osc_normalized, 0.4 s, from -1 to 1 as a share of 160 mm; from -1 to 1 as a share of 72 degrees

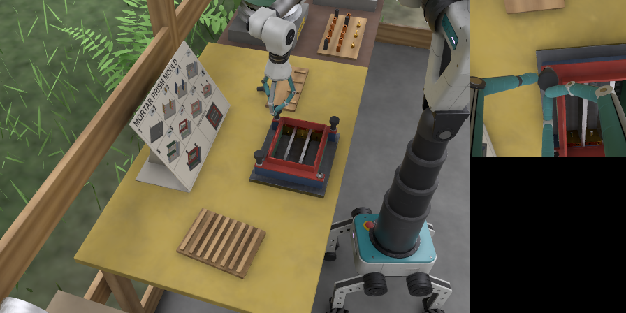R 477 -140 108, 1 1 -100, -62 78 0, 22, tips 0 -23 198, -6 6 190, -18 10 199. Base. Camera 536 1019 1166, 5 -67 -74, -100 -3 -4

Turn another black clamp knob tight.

[0.002, 0.002, -0.002, 0.000, 0.000, 0.000, 0.35, 0.000, -0.038, 0.007, 0.175, 0.045, 0.017, -0.030, 0.014, 0.001, -0.001, -0.002, 0.000]
